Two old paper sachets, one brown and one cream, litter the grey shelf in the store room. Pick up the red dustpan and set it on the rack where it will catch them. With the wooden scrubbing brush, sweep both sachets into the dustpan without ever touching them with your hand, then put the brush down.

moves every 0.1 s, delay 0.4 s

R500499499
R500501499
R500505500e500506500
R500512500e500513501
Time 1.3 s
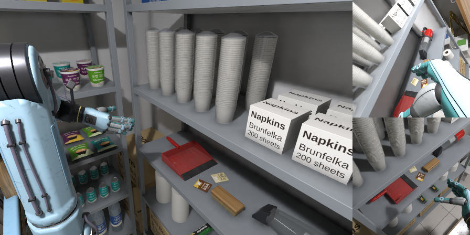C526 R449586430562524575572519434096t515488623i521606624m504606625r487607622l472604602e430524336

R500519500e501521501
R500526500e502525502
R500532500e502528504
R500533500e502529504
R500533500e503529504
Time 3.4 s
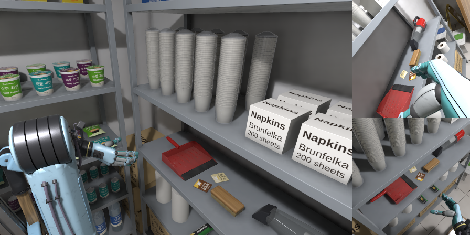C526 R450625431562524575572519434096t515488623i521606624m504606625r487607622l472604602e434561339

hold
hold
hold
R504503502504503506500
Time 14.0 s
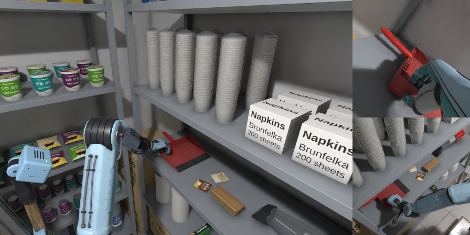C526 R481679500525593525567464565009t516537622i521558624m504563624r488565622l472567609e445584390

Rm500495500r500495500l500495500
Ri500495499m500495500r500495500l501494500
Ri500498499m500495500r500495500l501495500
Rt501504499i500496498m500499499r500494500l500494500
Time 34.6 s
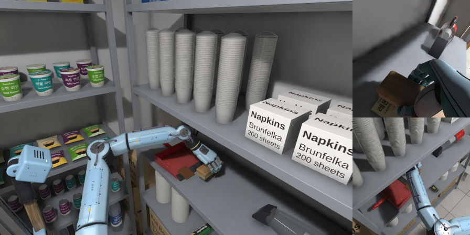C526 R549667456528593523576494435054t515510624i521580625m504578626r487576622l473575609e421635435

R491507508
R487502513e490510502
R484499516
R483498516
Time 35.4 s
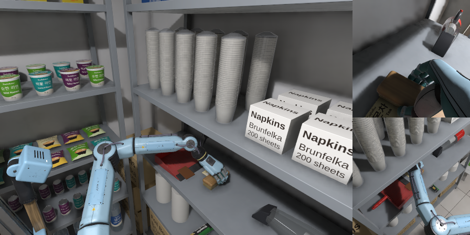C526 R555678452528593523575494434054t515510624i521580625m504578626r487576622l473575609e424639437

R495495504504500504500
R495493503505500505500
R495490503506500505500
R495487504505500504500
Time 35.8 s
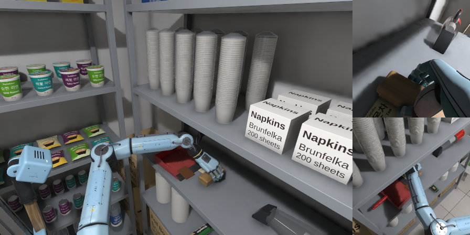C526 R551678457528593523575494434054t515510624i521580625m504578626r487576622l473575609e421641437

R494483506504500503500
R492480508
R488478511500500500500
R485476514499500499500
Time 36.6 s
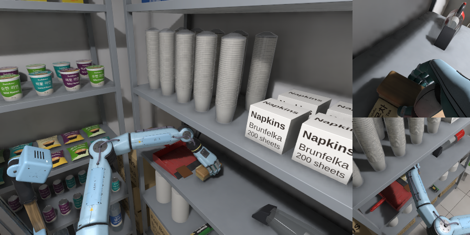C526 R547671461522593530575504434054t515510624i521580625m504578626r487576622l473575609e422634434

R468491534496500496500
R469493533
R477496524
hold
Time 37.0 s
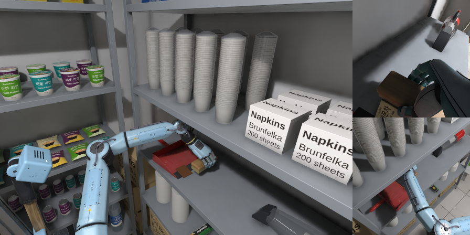C526 R541665468525593526575499434054t515510624i521580625m504578626r487576622l472575609e418636435

R494498504
hold
Rl501499500
hold
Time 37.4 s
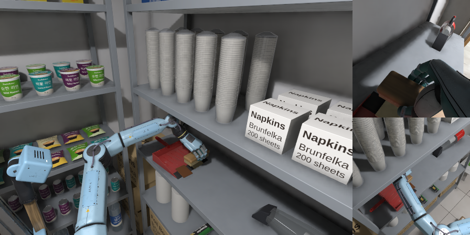C526 R532663478528593523575494434054t515510624i521580625m504578626r487576622l472575609e415640435

R500499498
R503501491499500499500
R507504483499499499500e497504501
R512507472498499498500e494504500
R516511463498499498500e493503499
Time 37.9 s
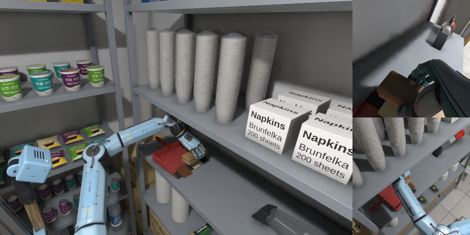C526 R530663479528593523575494434054t515510624i521580625m504578626r487576622l473575609e414640435

R518517459497499497500
R518522460497499497500
R514526469497499497500
R508527480498499498500
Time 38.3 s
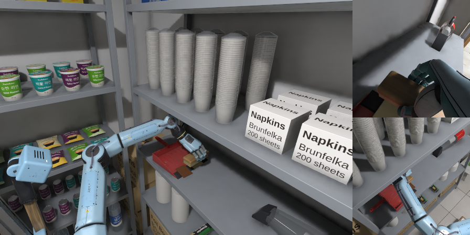C526 R532664475529593522575492434054t515510624i521580625m504578626r487576622l473575609e413641435

R500521492498499498500
R493513502
R485505513498500498500
R480500520497500498500
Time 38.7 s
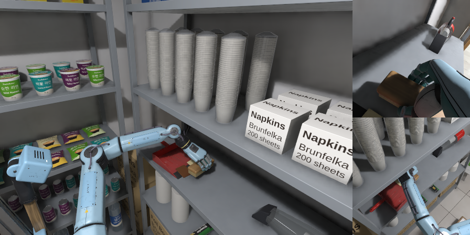C526 R538671464531593520576488436054t515510624i521580625m504578626r487576622l473575609e411643435

R475497526497500497500e487521502
R472494528496500497500e487519501
R472493529496500496500e488519501
R473492527497500497500e490514500
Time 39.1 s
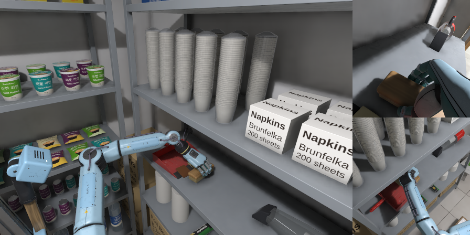C526 R537676463533593518576486437054t515510624i521580625m504578626r487576622l473575609e409646436

R476494524497499497500
R479495521498498498500
R482498519499497498500
R485500516499497499500t499541490r501493499
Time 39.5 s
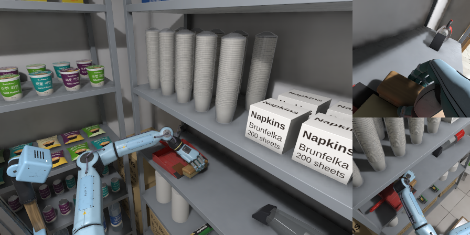C526 R529675471536592515575481437054t515510624i521580625m504578626r487576622l473575609e405652436

R487500514500497500500
R489500511500497500500
R492500507
R495500504
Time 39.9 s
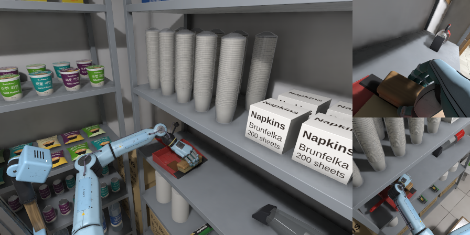C526 R523674479538591513576477439054t515510624i521580625m504578626r487576622l473575609e402655436

hold
hold
hold
hold
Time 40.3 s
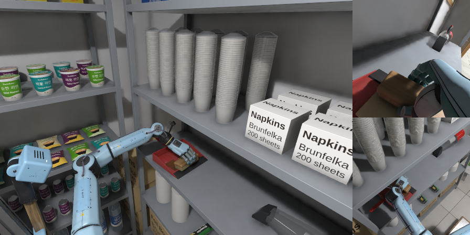C526 R519675483538591514577476441054t515510624i521580625m504578626r488576622l473575609e400656435

R502491496
R505483490
R512476480
R518476470500498500500
R522483464500492501500e497473491
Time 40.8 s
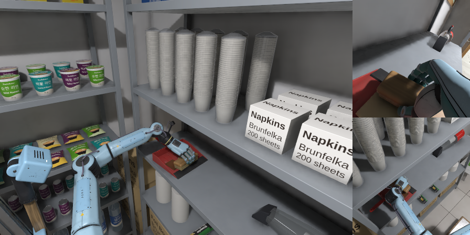C526 R518675484538591514578476442054t515510624i521580625m504578626r488576622l473575609e400656435

R524490461501485503500e494462485
R524496459501479503500
R525498458501477503500
R524500458501476503500
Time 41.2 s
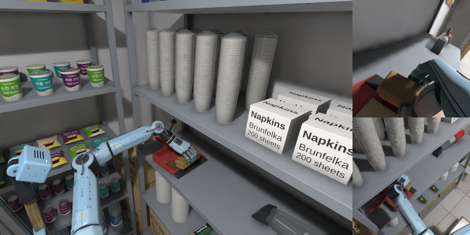C526 R521669479538591514578476442054t515510624i521580625m504578626r488576622l473575609e401652434

R524500458501476503500
R524501458501476504500
R525501459501476504500e549406440
R525501459500476504500e561410433
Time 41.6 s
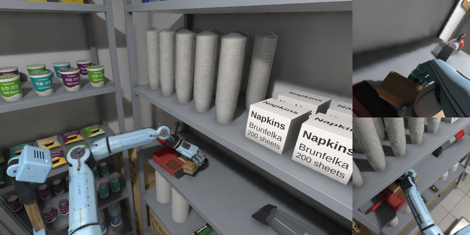C526 R529667468532592522588480458054t515510624i521580625m504578626r488576622l473575609e399637429

R525501460500476503500e570418425
R524501460501476503500e579426416
R524500460501476503500e582438411
R523498461501477503500e577454416
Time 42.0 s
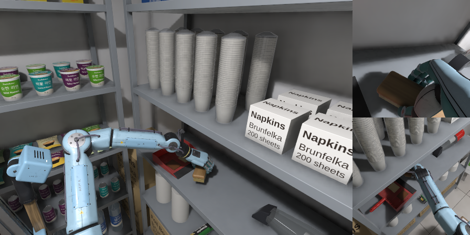C526 R537668455520593529597484482054t515510624i521580625m504578626r488576622l473575609e409609414

R522496462501477503500e563471434
R522496463501477503500e550485456
R523497463501476502500e541495476
R523505465501478502500
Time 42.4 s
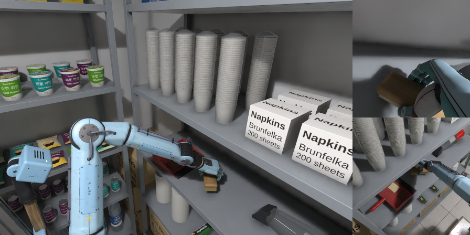C526 R544670443508594534599489508054t515510624i521580625m504578626r488576622l473575609e433584390

R520514469501483501500t501541490l499499500
R515521477501489501500
R508523486t500537493i500486498m500485496r501494499
R503518493t500517498i500493499m500492498r500497499
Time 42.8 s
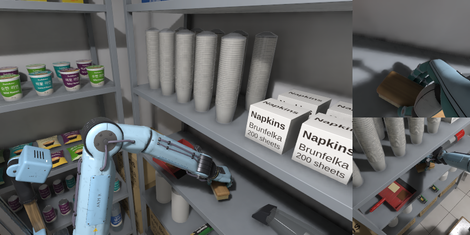C526 R551670432495594535595493532054t515510624i521580625m504578626r488576622l473575609e451577373

Rt500499500i500501500m501500500r500501500l501500500
R500503498m500501500l501501500
Ri500501500m500501500r500501500l501502500
Rt500501500i500501500m500501500r500501500l500502500
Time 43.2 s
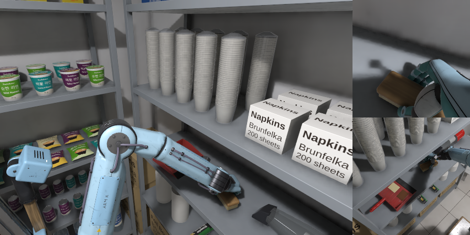C526 R556676424489593534589494546054t515509624i521580625m504578626r488576622l472575610e461580376

Rt499500500i500502500m500502500r500502500l500503500
Rt500496500i500506500m500507500r500507500l500506500
Rt500495500i500508500m500509500r500511500l500511500
Rt500496500i500508500m500508500r500510500l500510500
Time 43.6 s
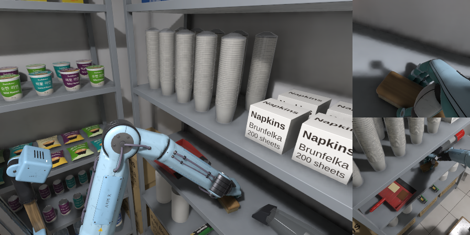C526 R557678423489593535588494546059t515506624i521581625m504579626r488577622l473576610e461580376

Rt500499500i500504500
Rt500501500i500501500l500504499
Rt500502500i500499500l499503499
hold
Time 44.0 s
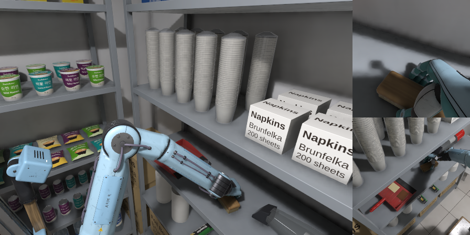C526 R557678423489593534588494546069t515503624i521588625m504587626r488586622l473586610e462580376

hold
hold
hold
R498499500
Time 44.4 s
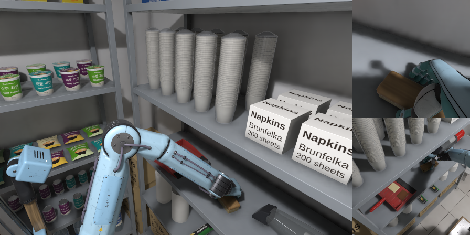C526 R557678423489593534588494546071t515504624i521590625m504589626r488589622l473591609e462580376

R498499501
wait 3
R498490498m500501500r500501500l500501500
R495481496t500496500i500504500m500504500r500505500l500504499
R490468492t500493500i500507500m500508500r500508500l500506497
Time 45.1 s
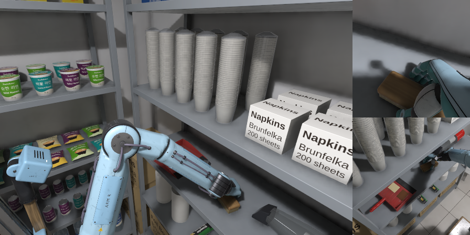C526 R557678423489593534588494546071t515504624i521590625m504589626r488589622l472591608e461580376

R484461488t500490500i500510500m500510500r500510500l500508496
R474458481t500489499i500508500m500511499r500511500l500508496
R465460475l500504498
R459466469i500504500m500504500l500502499
R458474468l500501500
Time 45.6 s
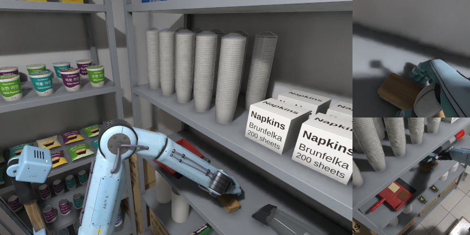C526 R555674422489593534588494546078t515500624i521593625m504593626r488594622l472594607e459578373

R462480471
R468484476500499500500l500501500
R478489484
R488493491
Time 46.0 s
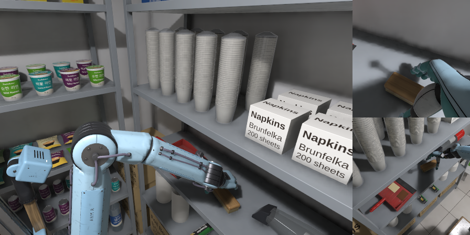C526 R546662416489593534589494546096t515490623i521602625m504604625r487605622l472601604e450572352

hold
hold
hold
hold
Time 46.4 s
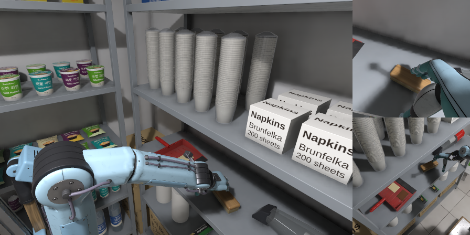C526 R536656408489593535588493546096t515490623i521602625m504604626r488605622l472603603e445571328

hold
hold
hold
hold
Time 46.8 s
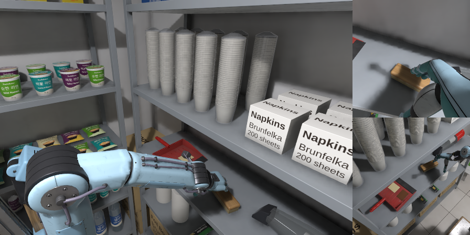C526 R535656407488593535588494547096t515490623i521602625m504604626r488605622l472603603e444572326

hold
hold
hold
hold
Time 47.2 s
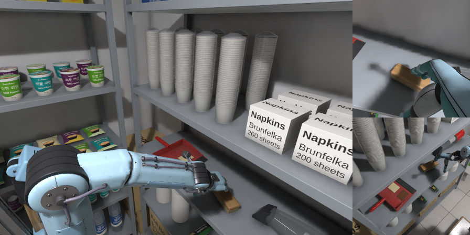C526 R535656407488593534588494547096t515490623i521602625m504604626r488605622l472603603e444572326

hold
hold
hold
hold
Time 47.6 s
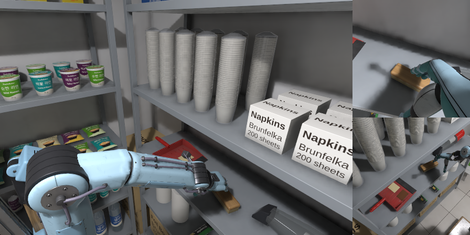C526 R535656407488593534588494547096t515490623i521602625m504604626r488605622l472603603e445572326

done
